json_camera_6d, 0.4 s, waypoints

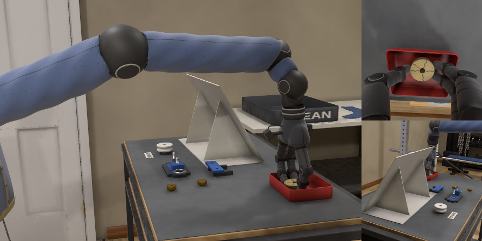R 309 165 1263, 8 98 20, -20 -18 96, 50, tips 0 -37 177, 15 36 178, -15 36 178. Camera 464, -3 -98 -20
{"arm": {"position": [0.309, 0.165, 1.263], "rotation": [-0.978, 0.114, -0.177, -0.196, -0.184, 0.963], "gripper": 0.050, "thumb": [0.000, -0.037, 0.177], "index": [0.015, 0.036, 0.178], "middle": [-0.015, 0.036, 0.178]}}

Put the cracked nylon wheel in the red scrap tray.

{"arm": {"position": [0.310, 0.160, 1.261], "rotation": [-0.975, 0.120, -0.185, -0.204, -0.177, 0.963], "gripper": 0.052, "thumb": [0.000, -0.039, 0.177], "index": [0.015, 0.038, 0.178], "middle": [-0.015, 0.038, 0.178]}}
